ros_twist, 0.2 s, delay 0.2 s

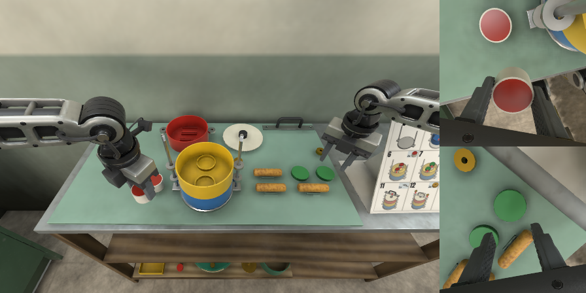R 469 -325 96, 1 0 -100, -64 -76 0, 45. L 367 186 116, 0 0 -100, -49 -87 0, 46. Base. Head 0 46. Camera 120 0 519, 69 0 -72, 0 -100 0

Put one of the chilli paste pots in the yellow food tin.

right_twist: {linear: {x: 0.000, y: 0.000, z: 0.000}, angular: {x: 0.00, y: 0.00, z: 0.00}}
right_gripper: {position: 0.045}
left_twist: {linear: {x: 0.032, y: -0.170, z: 0.132}, angular: {x: 0.00, y: 0.01, z: 0.46}}
left_gripper: {position: 0.043}
cmd_vel: {linear: {x: 0.000, y: 0.000}, angular: {z: 0.00}}
head: {pan: 0.00, tilt: 0.00}
